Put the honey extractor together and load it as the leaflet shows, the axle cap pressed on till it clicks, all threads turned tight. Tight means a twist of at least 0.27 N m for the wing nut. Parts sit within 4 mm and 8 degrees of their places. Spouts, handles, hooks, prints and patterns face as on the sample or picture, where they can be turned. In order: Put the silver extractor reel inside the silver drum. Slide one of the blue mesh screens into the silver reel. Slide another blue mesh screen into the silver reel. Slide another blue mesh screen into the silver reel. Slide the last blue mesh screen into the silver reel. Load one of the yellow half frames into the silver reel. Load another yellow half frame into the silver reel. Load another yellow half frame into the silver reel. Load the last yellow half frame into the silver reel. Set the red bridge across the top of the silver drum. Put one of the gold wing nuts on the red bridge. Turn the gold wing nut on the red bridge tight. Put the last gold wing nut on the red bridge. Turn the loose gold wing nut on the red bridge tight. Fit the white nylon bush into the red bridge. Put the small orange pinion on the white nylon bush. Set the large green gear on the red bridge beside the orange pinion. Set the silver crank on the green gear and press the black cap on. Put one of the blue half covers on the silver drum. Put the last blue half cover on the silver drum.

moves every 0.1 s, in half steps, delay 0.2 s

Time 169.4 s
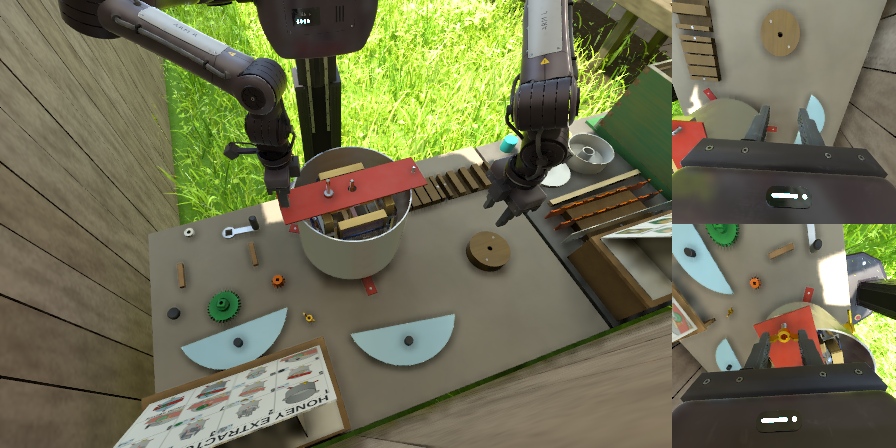C559 R469662367501600500494500600038e406564394 L587658351500600500531500405039e591566423

R497508503
R497508503
R499508503499500503500
R499508503
R499510503500500500500
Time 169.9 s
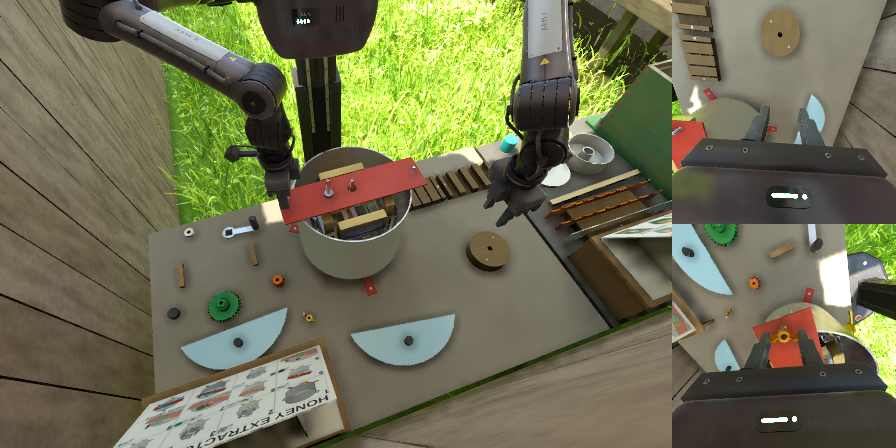C559 R469664367501600500494500600038e406565393 L587658350500600500531500405039e591566423

R499510503
R499508503
R499508503
R499508503
R499508503
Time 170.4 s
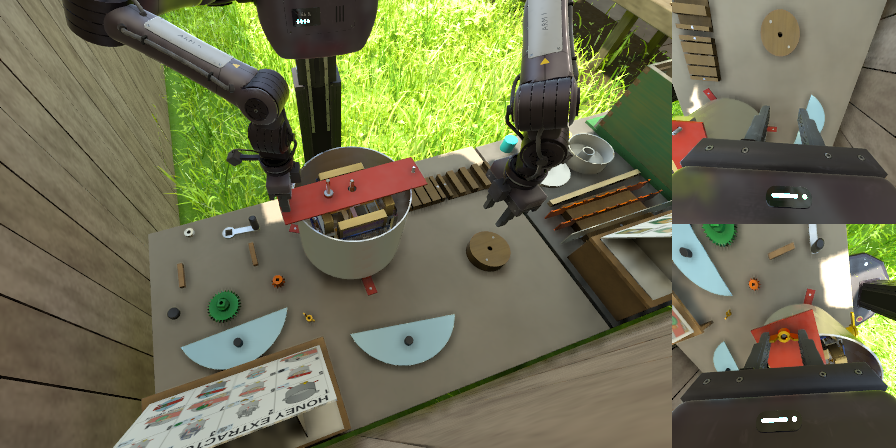C559 R469667367500600500494500600038e407566393 L587658350500600500531500405039e591566423

R499498503
hold
hold
hold
hold
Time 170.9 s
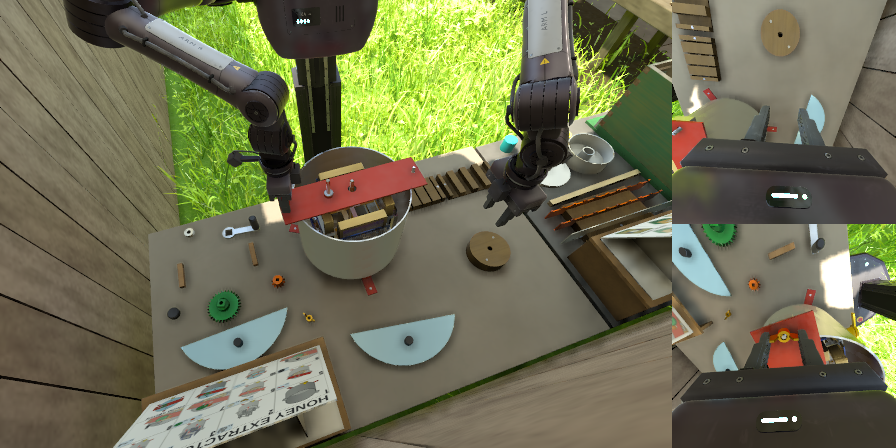C559 R469668367500600500494500600038e407567393 L587658350500600500531500405039e591566422

hold
R499500503
R499502503500506500500
R499502503500542500500
R499502503502582499500
R499502503502598499500
R499502503500600500500
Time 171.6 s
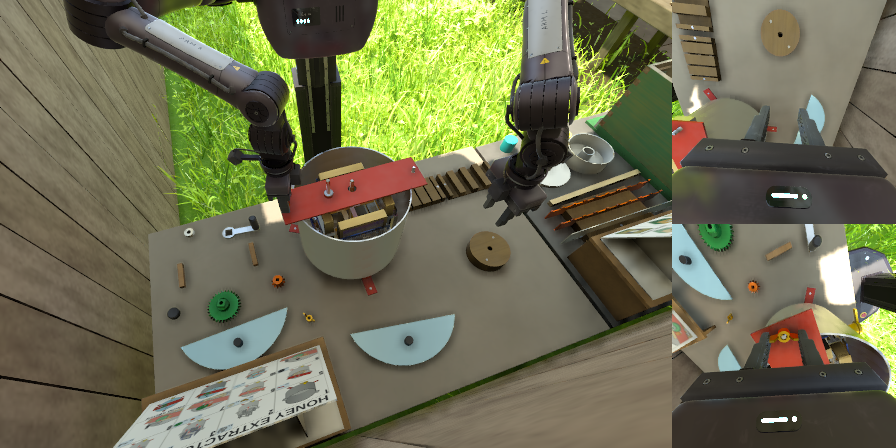C559 R469668367500600500507500600038e406568392 L587658351500600500531500405039e591566423

R500502504500600500500
R500502504502602499500e506502498
R500502504500602500500
R500502504500594500500e499508498
R501502504499558498500
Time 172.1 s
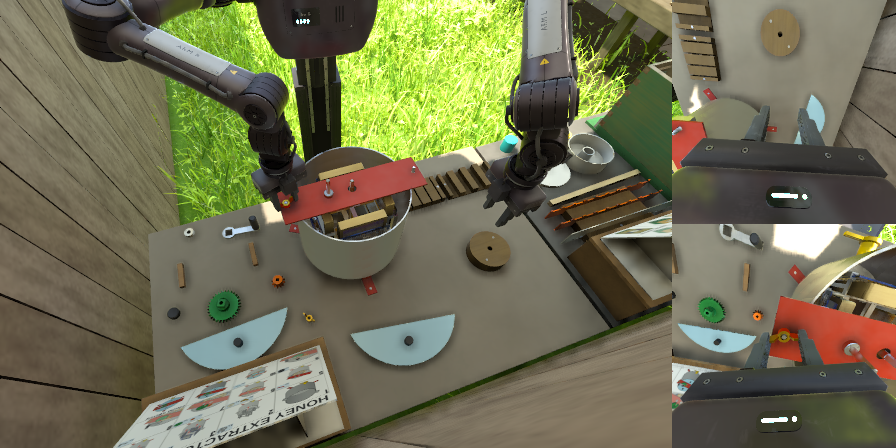C559 R469668367500600500585500552038e405572392 L587658350500600500531500405039e591566422

R502502506500520500500
hold
hold
R501500504499500498513
R499500503
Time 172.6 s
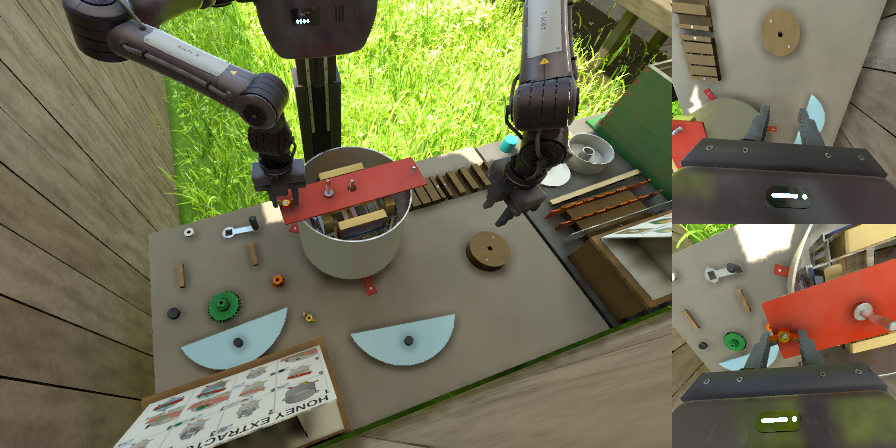C559 R469668367500600500600500510038e405573392 L587658350500600500531500405039e591566422

hold
hold
R501498502
hold
hold
